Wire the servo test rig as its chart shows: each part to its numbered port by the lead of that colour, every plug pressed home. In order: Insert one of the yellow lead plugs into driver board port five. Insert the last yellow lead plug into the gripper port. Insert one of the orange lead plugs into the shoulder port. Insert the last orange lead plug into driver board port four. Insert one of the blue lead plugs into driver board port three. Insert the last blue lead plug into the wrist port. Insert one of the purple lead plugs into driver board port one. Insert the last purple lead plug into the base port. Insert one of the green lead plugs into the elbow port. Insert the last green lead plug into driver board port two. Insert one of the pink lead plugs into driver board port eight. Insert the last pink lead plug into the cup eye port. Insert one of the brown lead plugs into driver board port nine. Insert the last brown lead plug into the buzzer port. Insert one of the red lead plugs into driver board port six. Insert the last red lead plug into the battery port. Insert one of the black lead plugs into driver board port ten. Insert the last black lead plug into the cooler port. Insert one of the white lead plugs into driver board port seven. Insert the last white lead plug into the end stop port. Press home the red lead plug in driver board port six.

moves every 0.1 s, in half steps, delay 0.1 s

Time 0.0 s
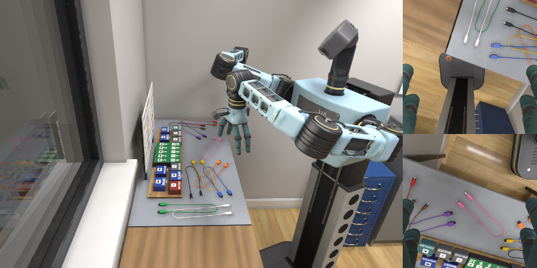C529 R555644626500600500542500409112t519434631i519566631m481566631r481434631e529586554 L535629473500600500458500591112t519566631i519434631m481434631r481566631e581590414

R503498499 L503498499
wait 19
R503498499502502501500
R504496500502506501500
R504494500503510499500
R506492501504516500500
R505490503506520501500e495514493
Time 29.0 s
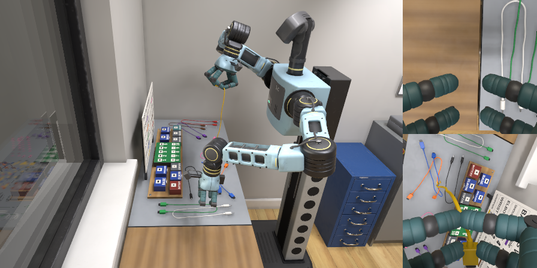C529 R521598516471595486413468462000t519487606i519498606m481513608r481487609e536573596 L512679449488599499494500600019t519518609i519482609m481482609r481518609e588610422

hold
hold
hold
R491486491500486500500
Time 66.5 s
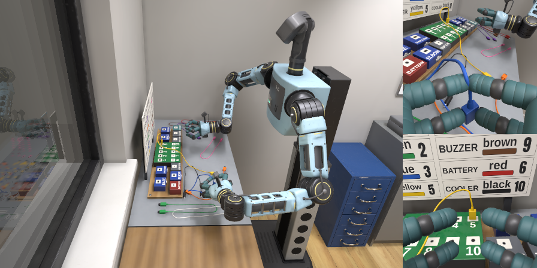C529 R487681588401511492493504600020t519482609i519518609m481518609r481482609e555636656 L519679481471522593590472534000t519505609i519493609m481488607r481513608e608664451

hold
hold
hold
hold
R501498494504496502500
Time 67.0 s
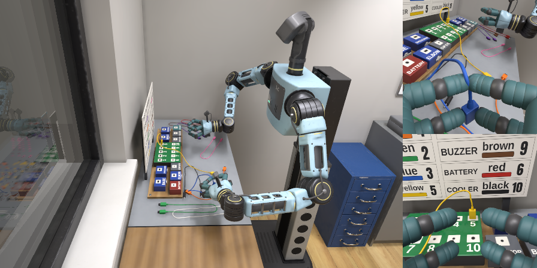C529 R489680588401510492493504600020t519482609i519518609m481518609r481482609e556636657 L519679481471523593590472534000t519505609i519493609m481488607r481513608e608664451

R498496477510488503500
R495492451522476506500
R495488420536464509500
R497482392548450515500
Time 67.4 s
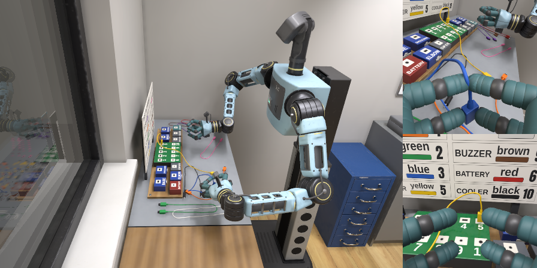C529 R488679582402509484484495599020t519482609i519518609m481518609r481482609e555636656 L519679481471523593590472534000t519505609i519493609m481488607r481513608e608664451

R504476364564436524500e467494473
R516474343576424537500e462490468
R535472328588412552500e458488462
R555476322596402567500e454482458
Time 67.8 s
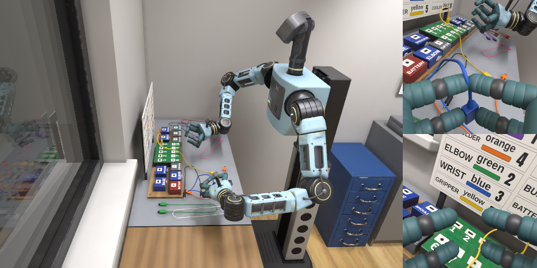C529 R489675557413507451454453575020t519482609i519518609m481518609r481482609e549635651 L519679481471523593590472534000t519505609i519493609m481488607r481513608e608664451

R578482326603394586500e451476454
R598494339603388603500e449470449
R614510362601382622500e448464442
R619526391595374633500e450458438
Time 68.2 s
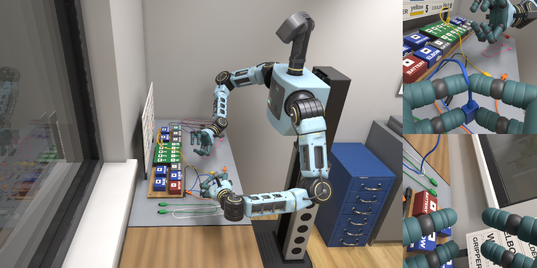C529 R503673525453514413471404500020t519482609i519518609m481518609r481482609e541632642 L519679481471523593590472534000t519505609i519493609m481488607r481513608e608664451

R615542427589368641500e454456435
R603554461581362644500e459454433
R581562497574358640500e465454434
R558562526568354631500e470452434
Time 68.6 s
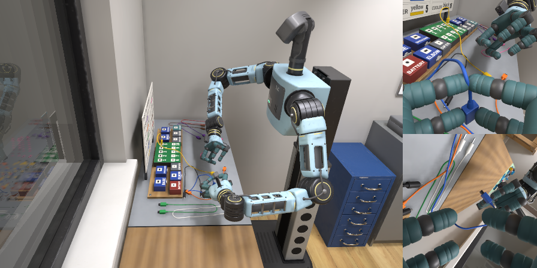C529 R524682512502546411569435468020t519482609i519518609m481518609r481482609e532624631 L519680481471523593590472534000t519505609i519493609m481488607r481513608e608664451

R531556551563354617500e474450434
R504546564561358603500e479450434
R484530574560368587500e484454437
R468516576556380572500
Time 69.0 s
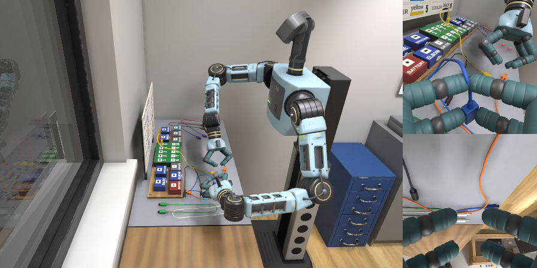C529 R529693521519584449594501535020t519482609i519518609m481518609r481482609e527616620 L519680481471522593590472534000t519505609i519493609m481488607r481513608e608664451

R461502570553394557500
R459492562550412544500
R464486551542430534500e497474461
R472486540533448523500
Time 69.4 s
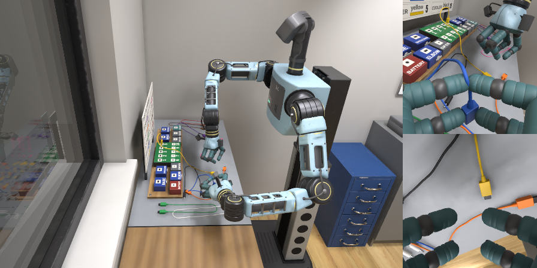C529 R522694534507599486552508585020t519482609i519518609m481518609r481482609e526608611 L519680481471522593590472534000t519505609i519493609m481488607r481513608e608663452

R482490527523466513500
hold
R497496507505494503500
R501498503
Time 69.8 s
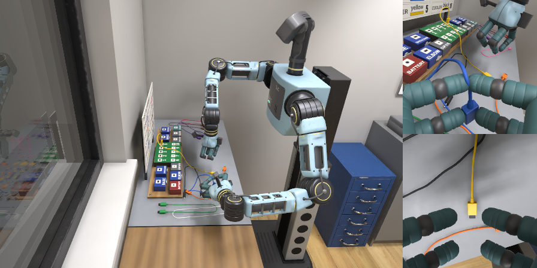C529 R518692538501600500534500594020t519482609i519518609m481518609r481482609e526605608 L519680481471522593590472534000t519505609i519493609m481488607r481513608e608664451

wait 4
R503500504
hold
hold
hold
R502528505499500502500t500499500i500502500m500502500r500499500
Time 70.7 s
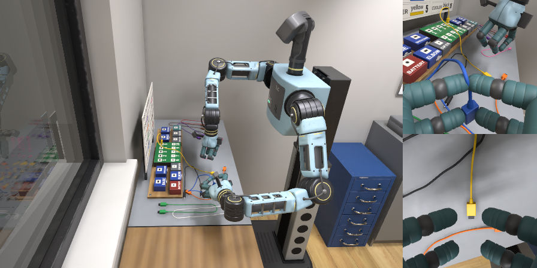C529 R518692538500600500534500594020t519482609i519518609m481518609r481482609e526605608 L519680481471522593590472534000t519505609i519493609m481488607r481513608e608664451

R501554507
R501572507t500499500i500501500
R502568505
R500548504
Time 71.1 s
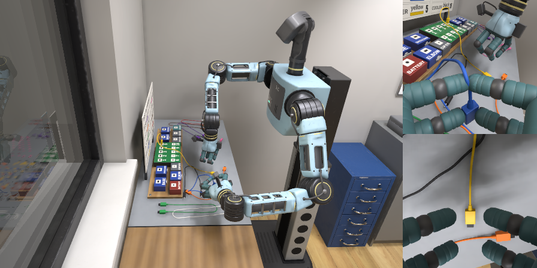C529 R518700539500600500534500594023t519481609i519520609m481520609r481481609e526610607 L519680481471523593590472534000t519505609i519493609m481488607r481513608e608664451

R501522503
hold
hold
R502522501
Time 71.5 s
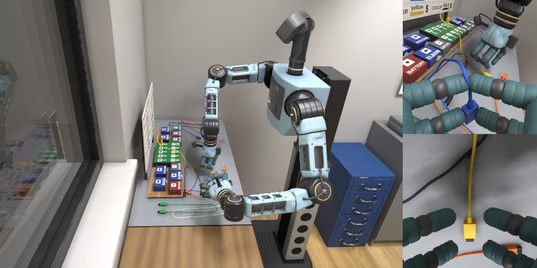C529 R518706539500600500534500594023t519481609i519520609m481520609r481481609e526613606 L519680481471523593590472534000t519505609i519493609m481488607r481513608e608664451

R502542501
R502550501
R501540503
R502528501e503512490
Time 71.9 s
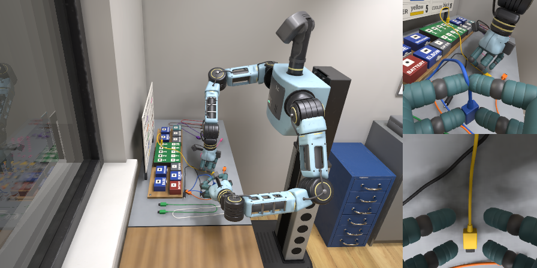C529 R518712539500600500534500594023t519481609i519519609m481520609r481481609e527617604 L519680481471523593590472534000t519505609i519493609m481488607r481513608e608664451

R501520503
hold
hold
hold
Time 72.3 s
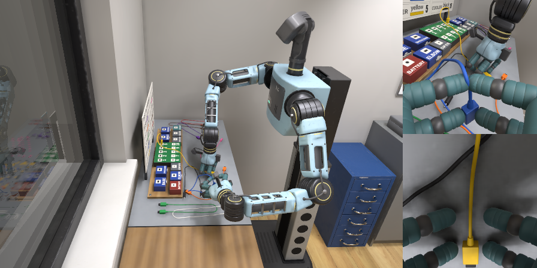C529 R518716539500600500534500594023t519481609i519519609m481520609r481481609e527619603 L519679481471522593590472534000t519505609i519493609m481488607r481513608e608664451

Rt500505500i500495500m500495500r500505500
R501504503
Rt500505500
R504504502t500504501i500496501m500496501r500504501
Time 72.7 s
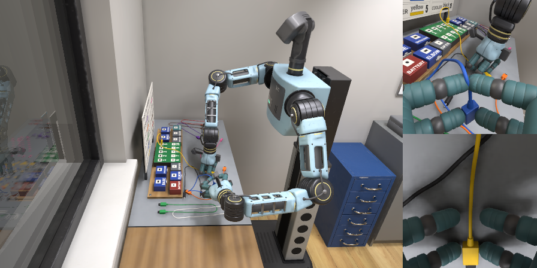C529 R518716539500600500534500594014t519485608i519515608m481516608r481485608e527619603 L519680481471522593590472534000t519505609i519493609m481488607r481513608e608664451

Rt500504501i500496501m500501501r500499501
Rt500504501i500496501
R503506504t500505500i500495500
Rt500505500i500495500
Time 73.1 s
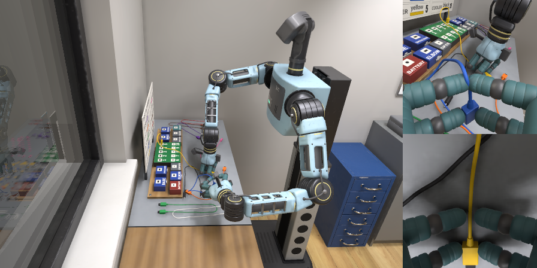C529 R518716539500600500534500594005t519490609i519511609m481515608r481485609e527619603 L519680481471522593590472534000t519505609i519493609m481488607r481513608e608664451

Rt500505501i500495501
R501504503t500504501i500496501
Rt500505501i500496501
Rt500505500i500495500
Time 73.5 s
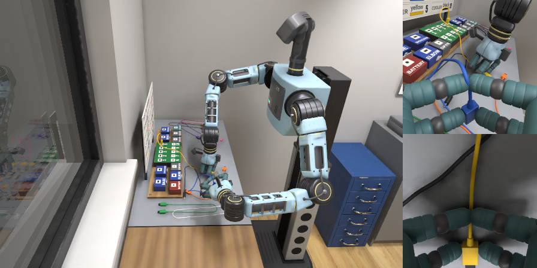C529 R518716539499600500534500594000t519495609i519507609m481516609r481484609e527619603 L519679481471522593590472534000t519505609i519493609m481488607r481513608e608664451

hold
Rt500503497i500495497m500496498r500504498
R503506504t500508493i500487490m500487492r500512492
Rt500512488i500482482m500481485r500518485
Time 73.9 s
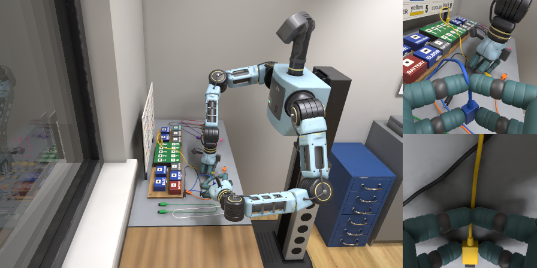C529 R518716539499600500534500594000t519496610i519508610m481515609r481485609e527619603 L519680481471522593590472534000t519505609i519493609m481488607r481513608e608664451

Rt500513487i500480481m500482484r500518484
R503502504t500513488i500481482m500483485r500518485
hold
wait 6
R498482508
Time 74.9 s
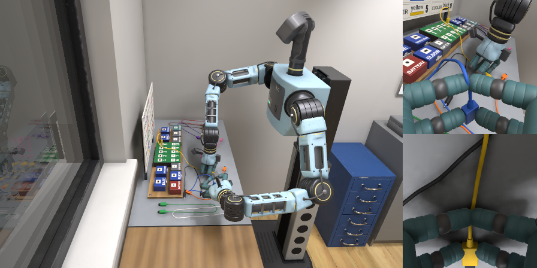C529 R518716539500600500534500594000t519496608i519507608m481513607r481487607e527619603 L519679481471522593590472534000t519505609i519493609m481488607r481513608e608664451

R493460519499500502500
R475432546492496512500
R461416572486492524500
R447412595483488536500
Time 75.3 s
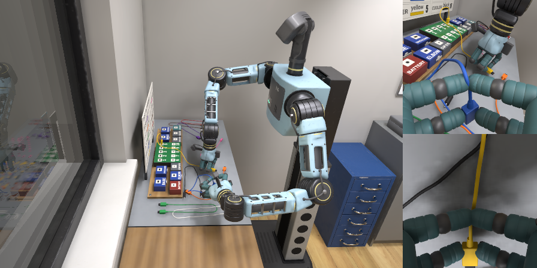C529 R516710542497600499533502594000t519496608i519507608m481513607r481487607e526615608 L519680481471522593590472534000t519505609i519493609m481488607r481513608e608664451

R442416605479486543500
R440426606478486549500
R440434604481486553500
R443442599485488555500
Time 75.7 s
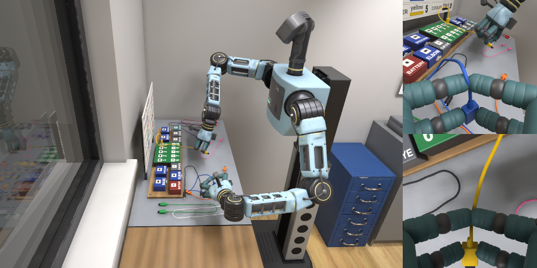C529 R505695559473595485523521595000t519496608i519507608m481513607r481487607e530602632 L519679481471522593590472534000t519505609i519493609m481488607r481513608e608664451

R444446597486488556500
R442452596488490556500
R439454597492492558500
R436458600496494558500
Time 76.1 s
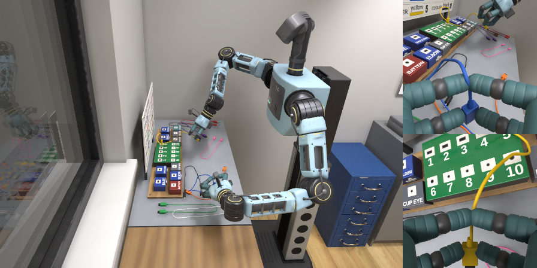C529 R494685576445579473506535593000t519496608i519507608m481513607r481487607e543602653 L519679481471522593590472534000t519505609i519493609m481488607r481513608e608664451

R434460604501496558500
R432466607506498556500
R429472610511500554500
R426480611517502553500
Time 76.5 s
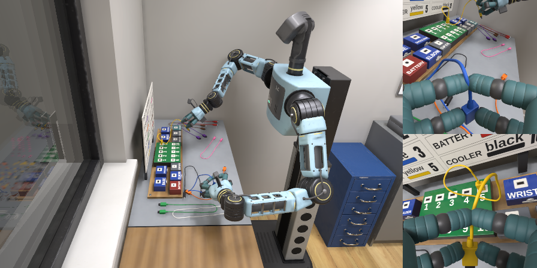C529 R481677594422556471490535593000t519497608i519507609m481513607r481487607e558607666 L519679481471523593590472534000t519505609i519493609m481488607r481513608e608664451

R423488609521506553500
R418502609525514554500
R414520607528520556500t500512489
R419546594529522554500
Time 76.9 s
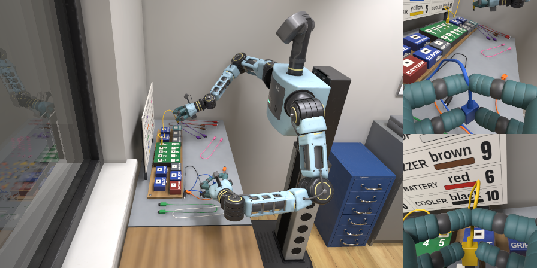C529 R467674613408532479484520597000t519497608i519507609m481513607r481487607e563613668 L519679481471523593590472534000t519505609i519493609m481488607r481513608e608664451

R428568574526522546500
R449576546518516531500
R469570523
R488546507
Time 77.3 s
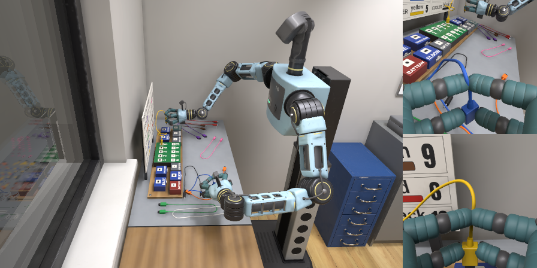C529 R452686628400506493493501600000t519497608i519507609m481513607r481487607e551627657 L519680481471523593589472534000t519505609i519493609m481488607r481513608e608664451

hold
R502506501499502502500
R502500501
hold
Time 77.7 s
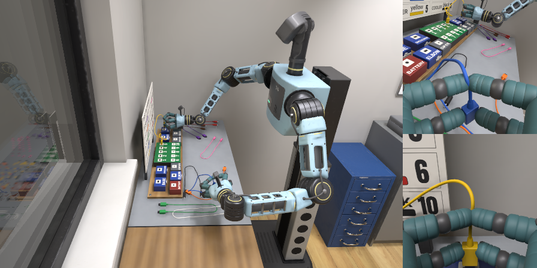C529 R451690629400504495495500600000t519497608i519507609m481513607r481487607e550629655 L519679481471523593590472534000t519505609i519493609m481488607r481513608e608664451

hold
hold
R501502498503502499500
R497508496505502498500
R497512496504502500500
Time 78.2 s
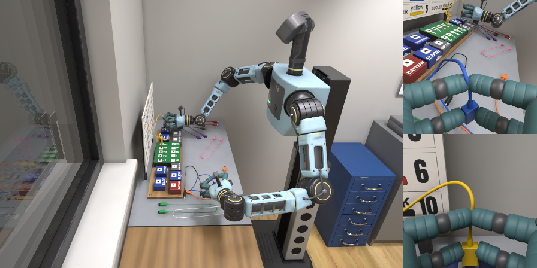C529 R451690629400504495495500600000t519497608i519507609m481513607r481487607e549629655 L519679481471523593590472534000t519505609i519493609m481488607r481513608e608664451

R499514497
R503512499
R503510499
R502508501
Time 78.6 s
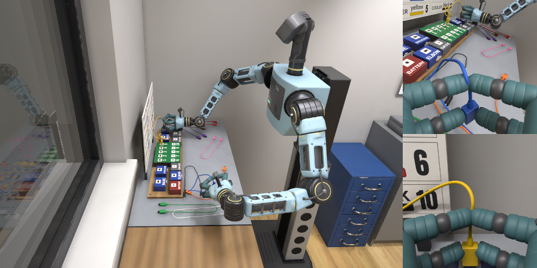C529 R450692628400504496496498600000t519497608i519507609m481513607r481487607e548631653 L519679481471523593590472534000t519505609i519493609m481488607r481513608e608664451

hold
R502506501
hold
hold
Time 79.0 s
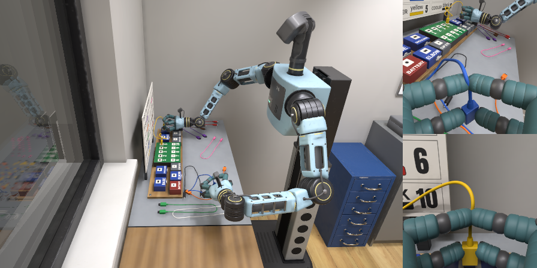C529 R450693628400504496496498600000t519497608i519507609m481513607r481487607e548631653 L519679481471522593590472534000t519505609i519493609m481488607r481513608e608664451

R502512501499500497500
R500516500
R502520501
R502520501
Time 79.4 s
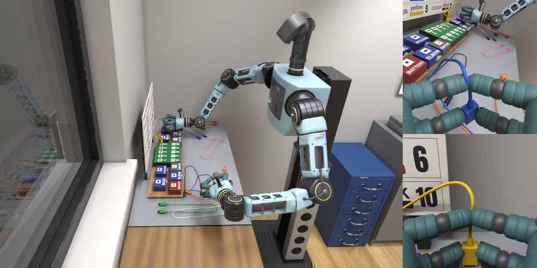C529 R450693628400505496496498600000t519497608i519507609m481513607r481487607e548631652 L519679481471522593590472534000t519505609i519493609m481488607r481513608e608664451

R501520503
R502520501
hold
hold
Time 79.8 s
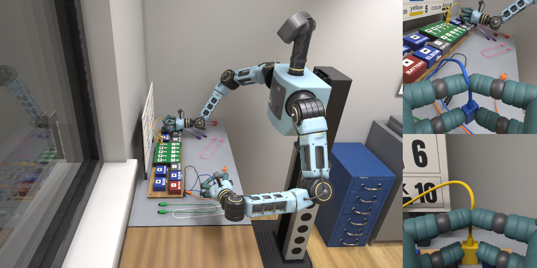C529 R451694628400505496496498600000t519497608i519507609m481513607r481487607e548632651 L520679481471522593590472534000t519505609i519493609m481488607r481513608e608664451

R499518502499498497500r500517486
hold
hold
R499518502500500500500
